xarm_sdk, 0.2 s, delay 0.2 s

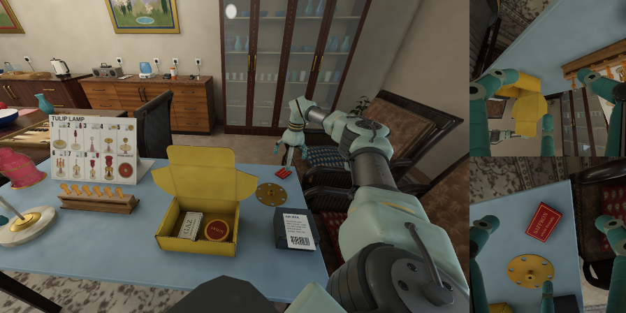R 467 -649 99, 0 0 -100, -100 -8 0, 134, tips 0 -75 147, 65 37 147, -65 37 147. L 599 262 190, 4 -64 -77, 84 43 -32, 85, tips 0 51 147, 43 -25 147, -43 -25 146. Base. Head -37 34. Camera 96 -54 562, 66 -50 -57, -60 -80 0
right.set_servo_cartesian([467.3, -648.7, 98.8, 179.9, 0.0, -85.2])
right.set_gripper_position(800)
right.move_thumb(0.0, -75.1, 146.7)
right.move_index(64.7, 37.1, 147.1)
right.move_middle(-65.0, 37.3, 147.0)
left.set_servo_cartesian([598.8, 262.2, 189.9, -157.4, 33.9, 130.4])
left.set_gripper_position(507)
left.move_thumb(0.0, 50.9, 146.6)
left.move_index(43.2, -25.3, 146.5)
left.move_middle(-43.2, -25.3, 146.4)
base.move(0.0, 0.0, 0.0)
head.move(-37.0, 34.4)

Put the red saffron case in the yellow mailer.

right.set_servo_cartesian([465.5, -646.3, 52.5, 179.9, 0.0, -85.1])
right.set_gripper_position(620)
right.move_thumb(0.0, -60.7, 146.8)
right.move_index(50.2, 29.2, 147.2)
right.move_middle(-50.1, 28.9, 147.1)
left.set_servo_cartesian([598.9, 262.2, 189.9, -157.4, 33.9, 130.4])
left.set_gripper_position(509)
left.move_thumb(0.0, 51.5, 146.6)
left.move_index(42.8, -25.5, 146.5)
left.move_middle(-42.8, -25.4, 146.3)
